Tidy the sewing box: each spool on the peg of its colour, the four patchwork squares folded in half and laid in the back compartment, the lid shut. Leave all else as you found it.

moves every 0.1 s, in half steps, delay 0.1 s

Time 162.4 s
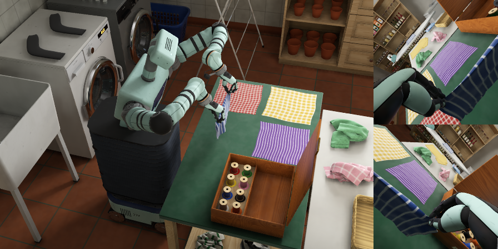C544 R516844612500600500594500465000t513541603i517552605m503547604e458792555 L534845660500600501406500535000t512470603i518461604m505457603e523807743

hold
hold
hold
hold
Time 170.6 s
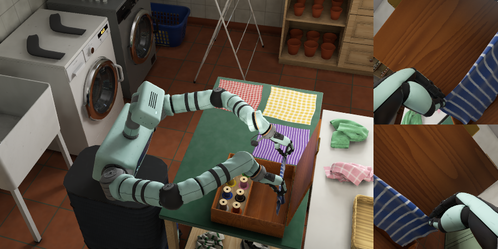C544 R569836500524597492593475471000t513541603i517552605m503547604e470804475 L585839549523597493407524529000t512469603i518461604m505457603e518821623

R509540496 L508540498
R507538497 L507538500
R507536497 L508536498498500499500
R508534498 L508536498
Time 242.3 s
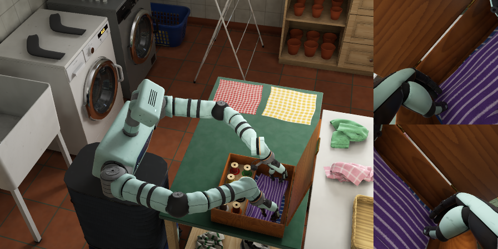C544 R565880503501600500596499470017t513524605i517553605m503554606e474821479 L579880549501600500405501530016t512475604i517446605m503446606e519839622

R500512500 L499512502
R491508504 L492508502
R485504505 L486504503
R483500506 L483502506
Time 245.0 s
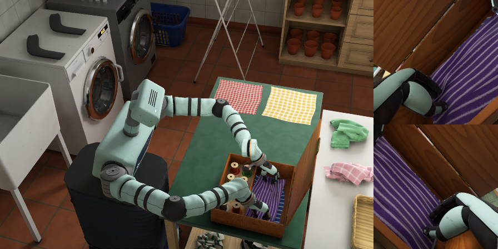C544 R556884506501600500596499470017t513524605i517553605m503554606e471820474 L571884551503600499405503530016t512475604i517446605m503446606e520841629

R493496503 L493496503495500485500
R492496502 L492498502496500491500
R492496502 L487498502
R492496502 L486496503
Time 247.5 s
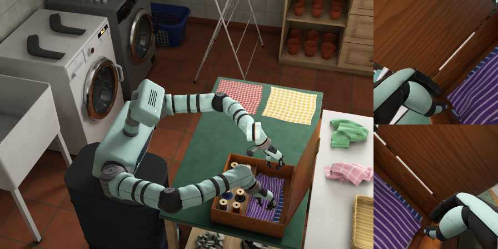C544 R559860503500600501596500470017t513524605i517553605m503554606e469810476 L574860552500600500405500530016t513475605i517446605m503446606e520829626

R498498499
hold
hold
hold
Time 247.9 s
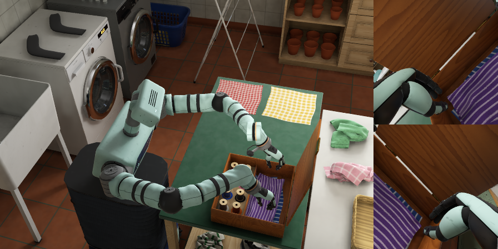C544 R559860503500600501596500470017t513524605i517553605m503554606e469810476 L574860552500600500405500530016t513475605i517446605m503446606e520829626

R496496500
hold
R497496501
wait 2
R479482508497500501500t500496500i500505500m500505500 L479480508t500505500i500496500m500496500
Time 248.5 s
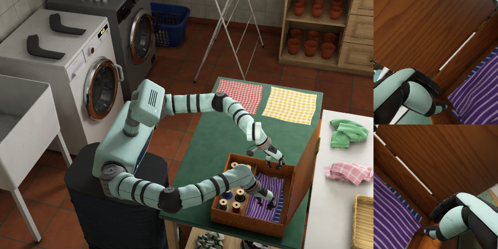C544 R559860503500600501596500470017t513524605i517553605m503554606e469809476 L574860552500600500405500530016t513475605i517446605m503446606e520829626

R459468515t500490500i500510500m500510500 L458466517t500510500i500490500m500490500
R445466518t500486500i500514500m500514500 L444468520502500501500t500514500i500486500m500486500
R437476521 L438478522e496478530
R431486522 L433486523
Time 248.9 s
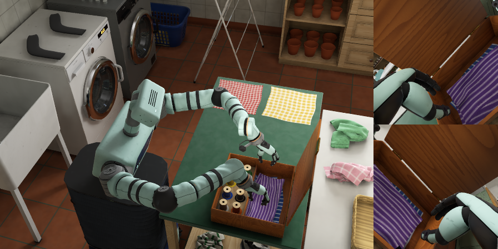C544 R550854506501600499596499471037t513515605i517564606m503565606e464805473 L565855555501600500405501530037t513485605i517435606m503435606e519826631

R428490523 L428490523
R425492525 L423492524
R422496526 L420494525
R422496526 L422496526
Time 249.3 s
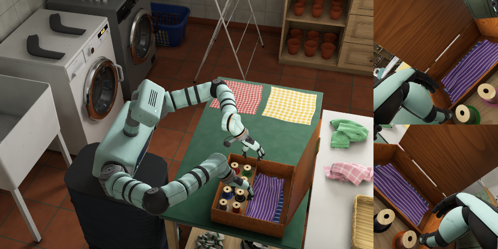C544 R534853511501600499596499470045t513510605i517568605m503568606e457800468 L549853560501600500405501530045t513490605i517432605m503431606e518821641

R423500524 L425498525
R428502523 L428502523
R434504521 L431504522
R437506521 L437504521
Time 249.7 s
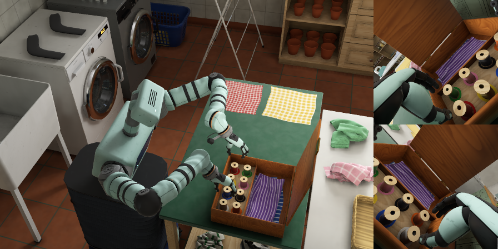C544 R518853517501600499596499471046t513510605i517568605m503568606e451797464 L533854565501600500405501530045t513490605i517432605m503431606e515816647

R445506518 L445504518
R468502511 L468502511
hold
R497498501
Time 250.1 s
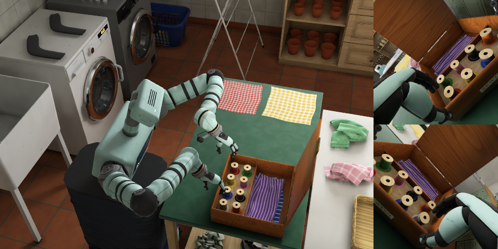C544 R509855520501600500596499470046t513510605i517568605m503568606e448795463 L524855569500600500405500530045t513490605i517432605m503431606e513813650

hold
hold
B500503500
B499509500
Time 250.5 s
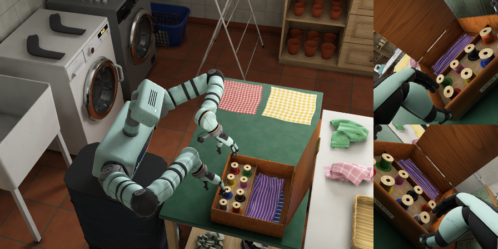C544 R509855520500600500596500470046t513510605i517568605m503568606e448795463 L524855569500600501405500530045t513490605i517432605m503431606e514813650

B498516500
B498523500
B497529500
B497534500
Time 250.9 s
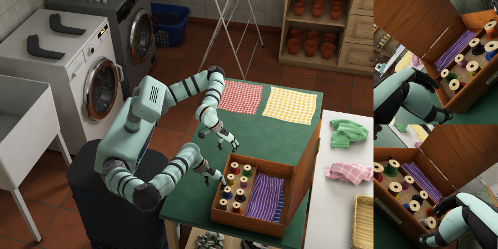C544 R510855527500600500596500470046t513510605i517568605m503568606e450795470 L526855576500600501405500530045t513490605i517432605m503431606e515813657

B496540500
R499498502 B495546500
B495551500
B495555501
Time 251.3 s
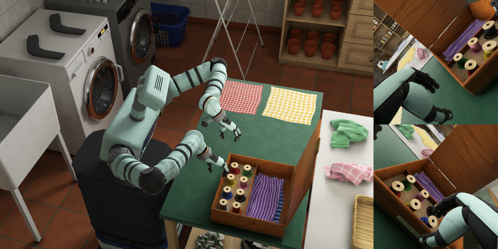C544 R514855546500600500596500470046t513510605i517568605m503568606e453795487 L529855595500600501405500530045t513490605i517432605m503431606e518813674

B495559501
B494562500
B493565500
L496496502 B493568500
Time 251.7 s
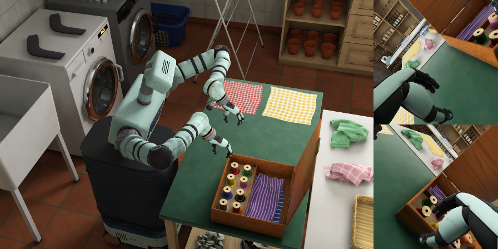C544 R520855573500600500596500471046t513510605i517568605m503568606e459795513 L535855622500600501405500530045t513490605i517432605m503431606e524813699

B494569500
B494570500
B493571501
B493570501
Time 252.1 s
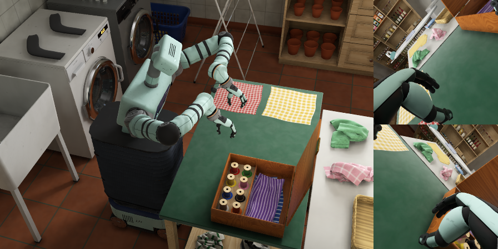C544 R526855603500600500596500471046t513510605i517568605m503568606e465795543 L542855652500600501405500530045t513490605i517432605m503431606e530813730

B493569500
B493568500
B494565500
B494562500
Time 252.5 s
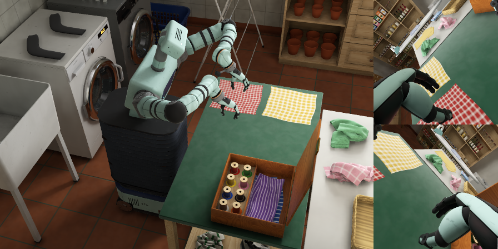C544 R532855634500600499596500471046t513510605i517568605m503568606e471795574 L548855683500600500405500530045t513490605i517432605m503431606e536813761

B494559500
B495556500
B495552501
B495546501
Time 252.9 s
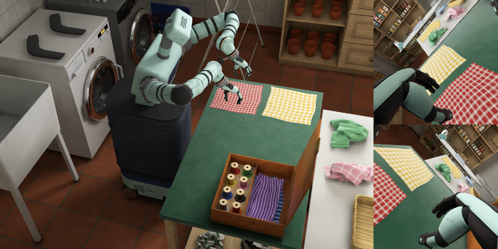C544 R538855660500600499596500471046t513510605i517568605m503568606e477795600 L553855709500600500405500530045t513490605i517432605m503431606e542813787

B496541500
B497536500
B498530500
B498523500
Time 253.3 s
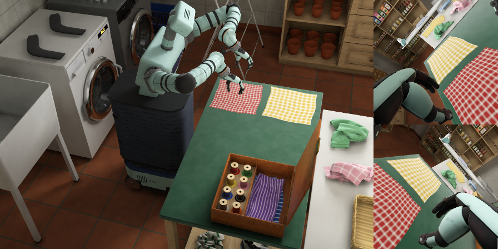C544 R541855678500600499596500471046t513510605i517568605m503568606e481795619 L557855727500600500405500530045t513490605i517432605m503431606e545813806

B498517500
B499510500
hold
hold
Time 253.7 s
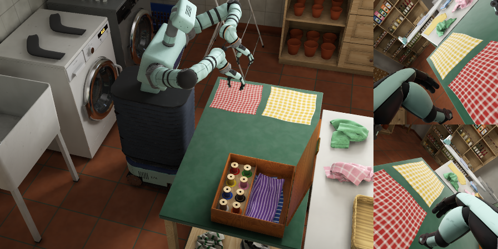C544 R543855684500600499596500471046t513510605i517568605m503568606e482795627 L558855733500600500405500530045t513490605i517432605m503431606e547813813

hold
hold
hold
R497516498 L497516498
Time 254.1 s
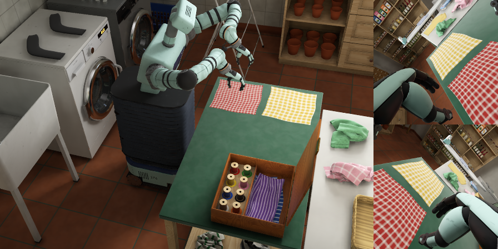C544 R543855683500600500596500471046t513510605i517568605m503568606e482795627 L558855732500600501405500530045t513490605i517432605m503431606e547813814

R495536492 L493536491
R496548491 L494548490
R496552491501498498500 L493552491498498499500
R497554493 L492554493
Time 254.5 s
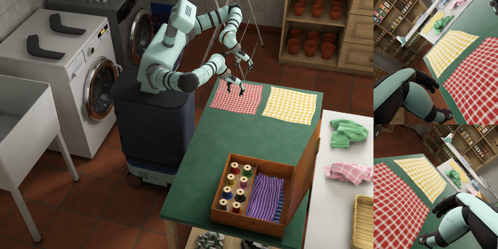C544 R542864682500600500596500471046t513510605i517568605m503568606e484799626 L557864731500600500404500529045t513490605i517432605m503431606e549817812

R496556495 L493556496
R497556498 L497556498499500497500
R496554500 L498554499
R497548501 L497548501
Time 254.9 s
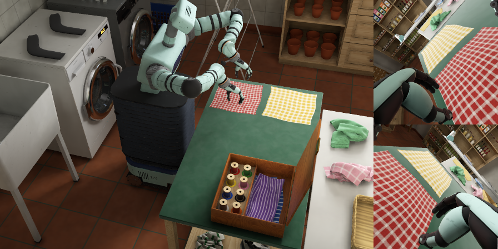C544 R542877681500600500596500472046t513510605i517568605m503568606e487805625 L557877730501600500404501529045t513490605i517432605m503431606e551825810

R497542501 L497542501
R497528501 L497528501
R497516501 L497516501
R497510501 L497510501
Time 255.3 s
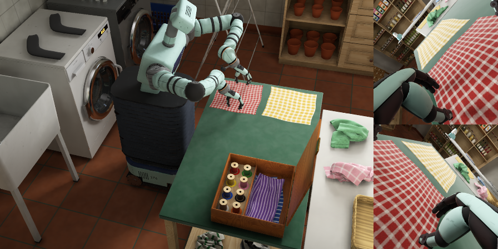C544 R542885681501600500596499472046t513510605i517568605m503568606e490811625 L557885730501600500404501529045t513490605i517432605m503431606e551832809

R497506501 L497506501
hold
R500498500
hold
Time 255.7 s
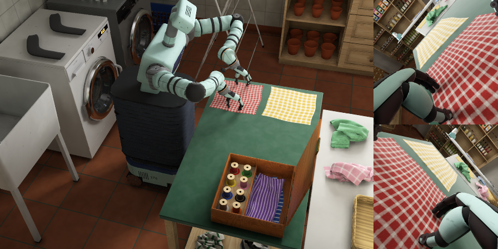C544 R542887681500600500596500472046t513510605i517568605m503568606e491812625 L556887730501600499404501529045t513490605i517432605m503431606e551833809

hold
hold
hold
R499496502 L499498502
hold
R499498502
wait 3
L497498501
R500500500 L497500501
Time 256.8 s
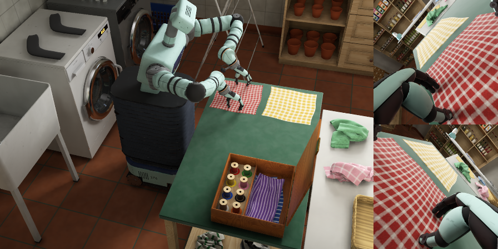C544 R542887681501600500596499472046t513510605i517568605m503568606e491812625 L557887730501600499404501529045t513490605i517432605m503431606e551833809

hold
R497502501 L500500500
L500502500
hold
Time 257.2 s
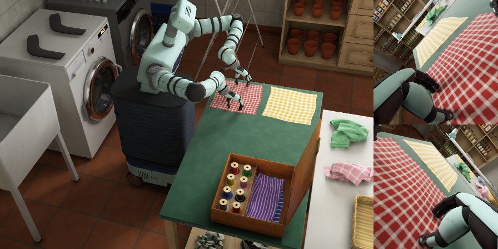C544 R542887681501600500596499472045t513510605i517568605m503568605e491812625 L557887730501600499404501529046t513490605i517432605m503431606e551834809

Rt500500499m501500500 Lt500500499
L497500501
hold
Rt500501500 Lm500501500
Lt500499500
hold
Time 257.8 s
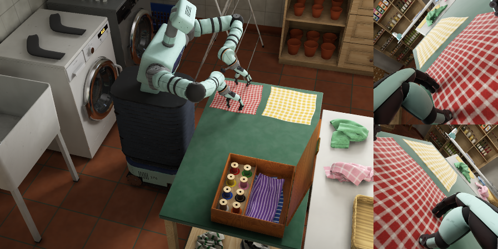C544 R542887681501600500596499472046t513510604i517568605m504568605e491812625 L557888730501600499404502529046t513490604i517432605m503431605e551834809

hold
Rt500506500i500495500m500495500 L500500500t500494501i500505500m500505500
R499502502
Ri500495500 L497502501t500494500i500505500m500505500
Ri500495500m500495500 Li500505500m500505500
Ri500494500m500495500 Li500506500m500505500
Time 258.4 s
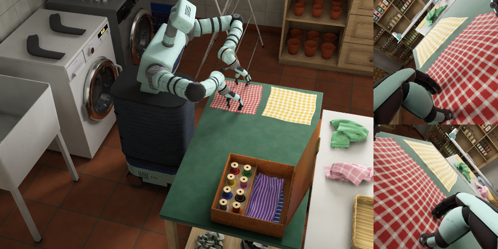C544 R542887681501600500596499472041t512512604i517564606m504566605e492812625 L556887730501600499404501529040t512489605i517436605m503436605e551834809

R498504499m500495500 L502502501t501495500m500505500
R498504499t500505500i500493500m500495500 Lt501499500i500506500m500505500
R497504501500500500500m500495500 Li500506500m500506500
Rt500505500i500497499m500495500 Lt500499500i500506500m500506500
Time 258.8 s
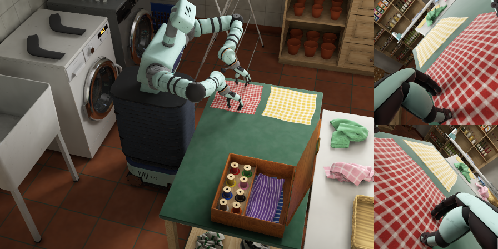C544 R543887681501600500596499472036t512513604i517562606m504562605e491813625 L557887730501600499404501529035t512489605i517442606m503439606e551834809

Rt500505500m500494500 Li500506500
Rt500505500m500495500 Li500506500m500501500
R498502499t500506500m500497500 Li500506500m500500499
Rm500499500 Li500506500
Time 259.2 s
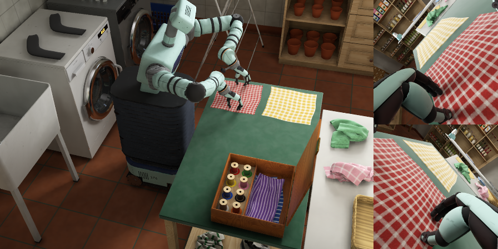C544 R542887681501600500596499472032t512515605i517559605m503558606e491813625 L557887730502600499404502529031t513489605i517449606m503441606e551834809

Rt501506499 Li500507500
Rt501507499 Li500508499
R498504499 Lt500493500i500506498m500502500
Rt500504500 Lt501485498i499510496m500505499
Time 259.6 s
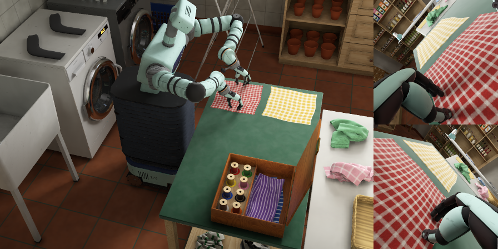C544 R543887681501600500596499472026t513520604i517559605m504558606e491813625 L557887730502600499404502529028t513488605i518453607m503441605e551834809

L497504501t501478496i499512494m500507498
Rt500503500 Lt502477495i499510495m500508498
R500498500500500500500t500504500 L500498500500500500500t500500501i501496502m500500501
Lt500506501m500502502
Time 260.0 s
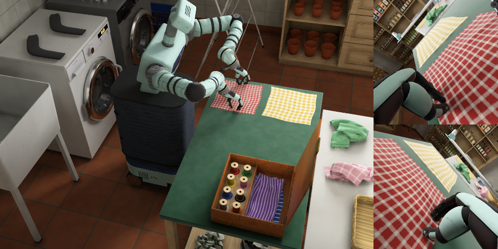C544 R542887681502600500596498472024t513523604i517559605m504559606e491813625 L556888730501600499404501529005t513476603i517469601m503448603e551834809

Rt500504500 Lm500502502
Rt500504500 Lm500504500
Rt500505500 Lm500505500
Rt500504500 Lm500506500
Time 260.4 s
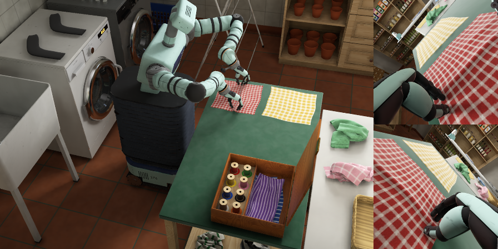C544 R543887681502600500596498472020t513526605i517559605m503558606e491812625 L557887730501600499404501529013t513481604i518462604m503449606e551834809

Rt500505500 Lm500505500
Rt500505499 Lm500506499
Rt500506499 Lm500506499
Rt500506499 Lm500506500
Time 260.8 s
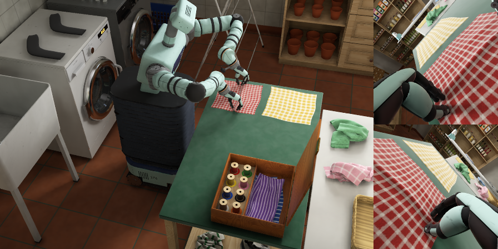C544 R543887681501600500596499472017t513529605i517559605m503558606e491812625 L556887730501600499404501529011t513482604i518462604m503454606e551834809

Lm500505500
Lt500494500i500501500m500501500
Rt500503500i500501500 Lt501486498i499506498m501503498
Lt502479495i498510495m501505496
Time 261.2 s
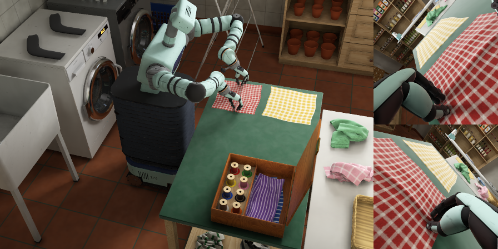C544 R543887681502600500596498472011t513535604i517559605m503557606e491812625 L557887730501600499404501529009t513482604i518462604m503458606e551834809

Lt502479494i498511494m501507496
Rt499503500 Lt501484495
Li498507496
Rt500503500 Lt503485495m500505498
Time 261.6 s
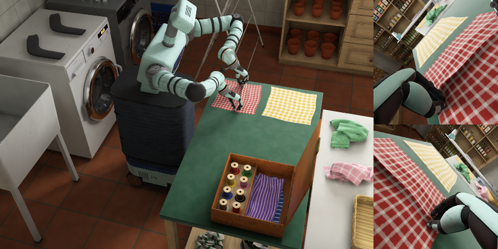C544 R543887681502600500596498472009t513537604i517560605m503557606e491812625 L556888730501600499404501529000t512472603i517466602m504462604e551834809

Rt500503499i500498500m500498499
Rt501509496i500494499m500495498 Lt503484495m500506498
Rt502515493i500489498m500493498
R500500500t502515493i500489497m500494498 L497500501t503484494
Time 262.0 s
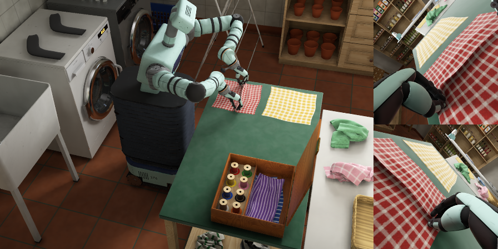C544 R543887681502600500596498472003t513541603i517558605m503556605e491812625 L556888730501600499404501529000t512471604i518466602m504462604e551834809

R497500501 L497502501t503483494m500506497
R497500501m500496499
Lm501506497
R500502500 L500502500
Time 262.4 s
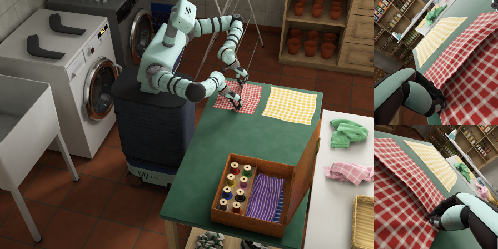C544 R543888681502600500596498472000t514545602i518555604m503552604e492813625 L556888730501600499404501529000t512471604i518466603m502462604e551834809

hold
Lm501506497
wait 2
Rt501508496i500493498m500498499 L497502501
Rt500493501i500499500m500503500 L496500502
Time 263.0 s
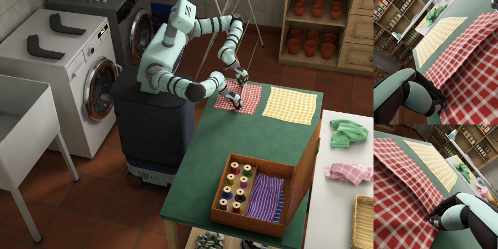C544 R543888681502600500596498472000t514545602i518555604m503552604e492813625 L556888730501600499404501529000t512471604i518466603m502463605e551834809

Rt499476503i500506501m500509501 L495500501
Rt499473502i500509501m500511501 L492500502
Rt499474501i500510501m500511501 L488500505
Rt499476501i500510501m500509501 L485500505
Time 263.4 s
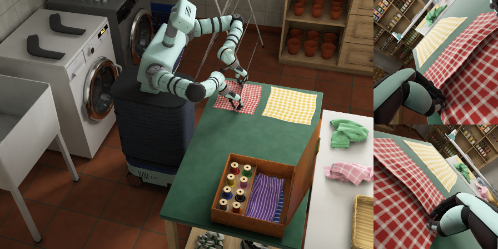C544 R543888681502600500596498472012t513533603i518557605m503558604e492813625 L556888730501600499404501529000t512470604i518465603m502462605e551834809

R498502499t499479500i500508501m500507501 L486500503
R500502500t500482500i500507500 L486500503
R500502500t500485500i500505500 L486500503
Rt500492501i500502500 L486502503
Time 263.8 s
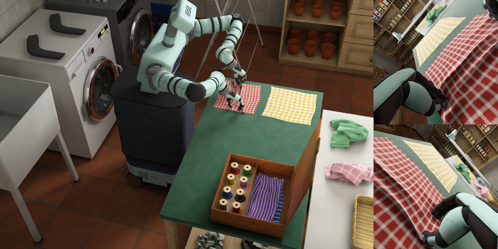C544 R543888681502600500596498472036t513515603i517563605m503564605e492813625 L553888731501600499404501529000t512470604i518465603m502462605e551833809

Rt500506500i500493499m500498500 L489500503
R497500501t501515499i500487498m500495499 L489500503
Rt501519497i500486498m500494499
Rt501517497i500490498m500494499
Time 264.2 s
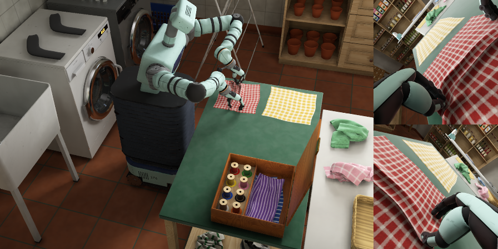C544 R543887681501600500596499472034t513516603i518560604m503564605e492813625 L552888731501600499404501529000t512470604i518465603m502462605e551833809

Rt500509499i500495500m500495500
R498498499t500500501i500499501
Rt499484503i500512502m500504501
R497498501m500506502
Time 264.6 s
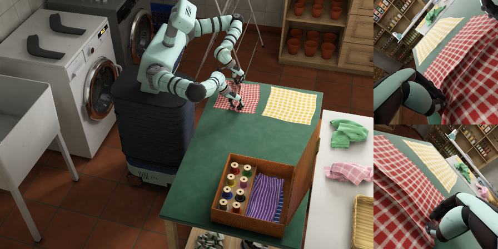C544 R544888681502600500596498472011t514531602i518551604m503558604e492813625 L551888731501600499404501529000t512470604i518465603m502462605e551833809

Ri500510501m500507501
Rt499491501i500505500m500506501
Rt500492501i500502500
Rm500504501
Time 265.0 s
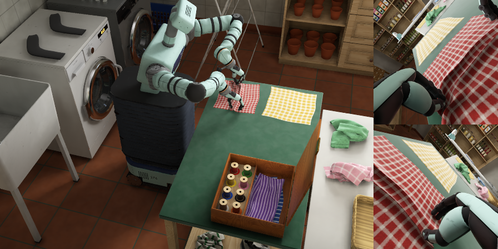C544 R543887681502600500596498472032t513519604i518563605m503563605e492813625 L551888731501600499404501529000t512470604i518465603m502462605e551833809

R497496501t500499500m500501500 L496496500t502487495i498506497m501504498
R497492501t501510498i500494499m500496499 L495492501t501496498i500495501m501495500
R497486501500500500500t502523495i500487498m500492498 L497486501t501508501i500481503m501482501
R497478501t503532489i499480495m500488497 L500480500500498500500t501512501i500478502m501480500
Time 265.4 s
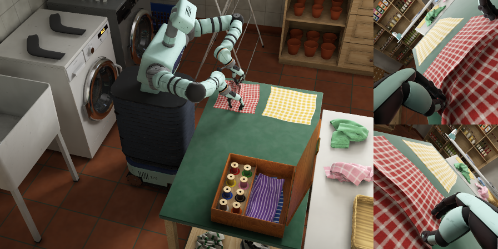C544 R543887681501600500596499472033t513518604i518563605m503564605e491812625 L551887731501600500404501529000t512469603i519464603m502461605e551833809

R496476502i499484495m500490497 L501476498t500513501i500482501
R495482501t498483504i500508502m500502501 L501480498t500508501i499489500m501491500
Lt500503500
Rm500507503 L500496500m500498500
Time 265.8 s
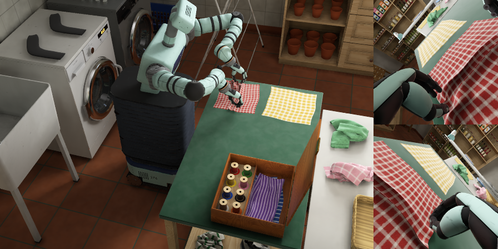C544 R543883681501600500596499472000t514540598i517550602m503554602e490810625 L552883731501600499404501528026t513481604i519442605m503442605e551830809

R499496502
hold
hold
R489498503499502502500i500501500 L498498499501502498500t500501500i500499500m500499500
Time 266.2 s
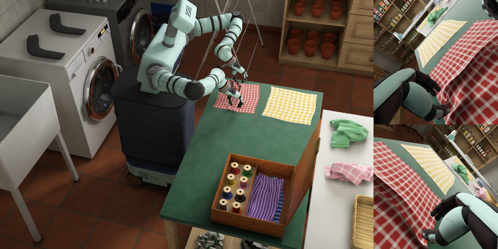C544 R543883681501600500596499472029t512519604i517560605m503560605e490810625 L552883731501600500404501528028t513481604i518440605m503440605e551830809

R481500505501504503500t500497500i500503500m500503500 L499498497499504497500t500503500i500497500m500497500
R483502506501502503500 L498502499
R486506503m500502500 L498508499
R492510502 L498510499
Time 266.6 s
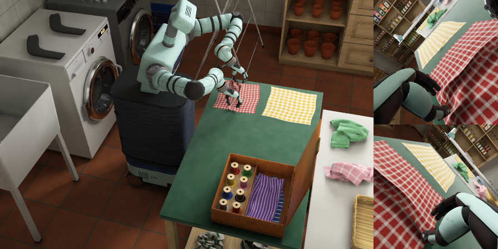C544 R540883682500600500596500470033t512516604i517562605m503563605e490810625 L552883731502600499405502530033t513483604i518438605m503438605e551830809

R497512501 L497510501
R499512502 L497508501
R497508501 L497506501
R497502501
